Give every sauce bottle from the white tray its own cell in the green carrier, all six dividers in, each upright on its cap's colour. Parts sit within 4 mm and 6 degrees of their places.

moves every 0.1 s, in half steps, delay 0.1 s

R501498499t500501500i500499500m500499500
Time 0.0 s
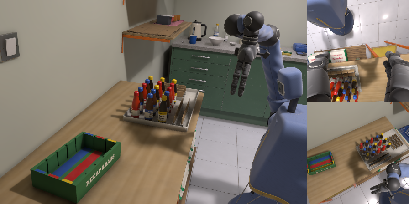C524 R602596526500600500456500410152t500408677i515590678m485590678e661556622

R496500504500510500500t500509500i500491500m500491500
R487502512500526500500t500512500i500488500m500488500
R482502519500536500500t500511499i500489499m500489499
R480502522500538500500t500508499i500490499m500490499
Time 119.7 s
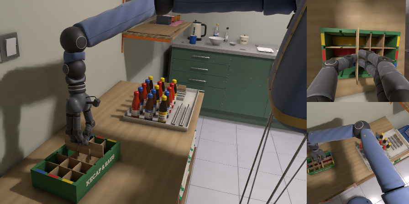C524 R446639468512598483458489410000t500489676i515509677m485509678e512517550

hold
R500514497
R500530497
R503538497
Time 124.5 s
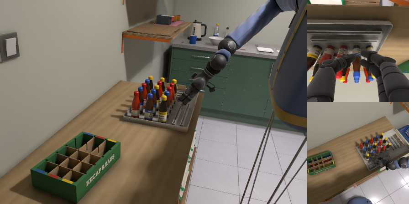C524 R552638581444582513471495404012t500482677i515516678m485517678e675509631

R527506604508500517500
R527506604507498519500e567486475
R527506604507498519500e556490477
R527504604508500517500e541492483
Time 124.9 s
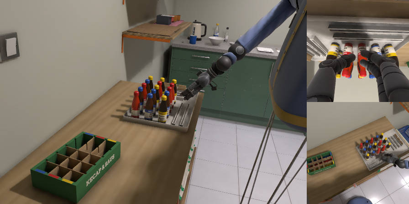C524 R558640604434574516472496404012t500482677i515516678m485517678e692505626

R527504604507500516500
R528508603505498514500
R528508603505500511500
R527508604505500509500
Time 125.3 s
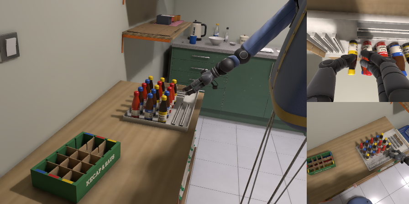C524 R563641627426565518474498403012t500482677i515516678m485517678e699503623

R525508603504500507500e499504499
R525508603503500506500e494506503
R525508603503502506500e486508505
R525510603e479508509
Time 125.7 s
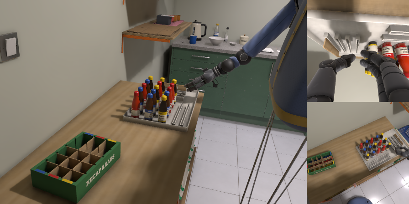C524 R569644650423560520475499403012t500482677i515516678m485517678e700503622

R525510603503502503500e474510511
R523508586e469508513
R517504564503500503500e463508516
R509500538e470504512
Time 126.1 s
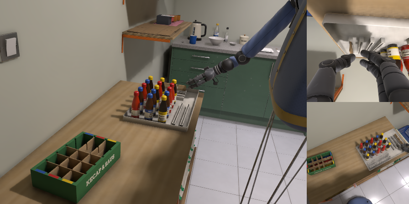C524 R574647672421558520474499403012t500482677i515516678m485517678e697505624

Re483504508
hold
hold
hold
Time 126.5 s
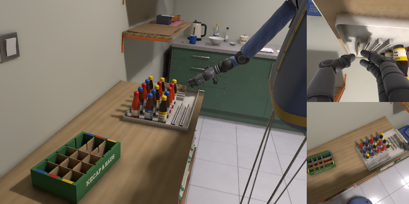C524 R575647677421557520475500403012t500482677i515516678m485517678e694505625

hold
R492508500500502500500
R483518502500504500500
R476524504
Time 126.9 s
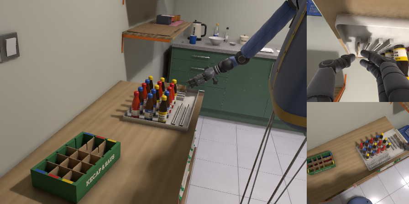C524 R575648677421557521474500403012t500482677i515516678m485517678e693505626

R476524504
R474522502
R480518502t500504500i500496500m500497500
R489510500t500505500i500495500m500496500
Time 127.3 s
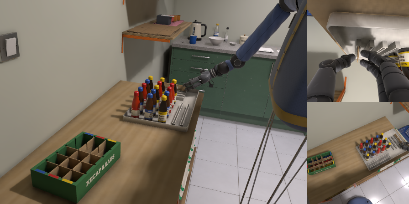C524 R569654679421557522473500404012t500482677i515516678m485517678e684509628

Rt500505500m500496500
Rt500505500i500495500m500496500
Rt500505500i500495500m500496500
R500496497t500500499i500499500m500496500
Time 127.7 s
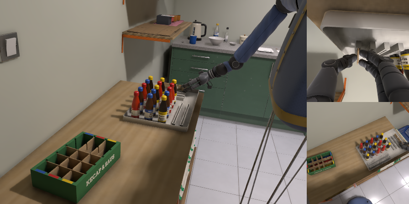C524 R568656679421557522473500404002t500487677i515512678m485513678e681510629

Rt500506497i500495498m500496498
Rt500517492i500488494m500489495
Rt500526486i500481490m500483491
Rt500527484i500479489m500480490
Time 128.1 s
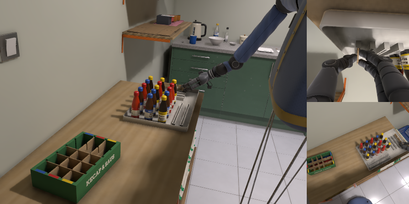C524 R568656679421557522473500404000t500489676i515510678m485511678e681510629

R503494497t500526485
Ri500479490
hold
hold
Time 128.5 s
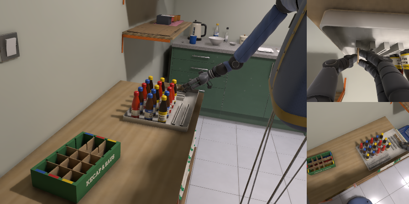C524 R568656679421557522473500404000t500490676i515510678m485510677e681510629

R502472496
R502446496
R503430497
R500426492
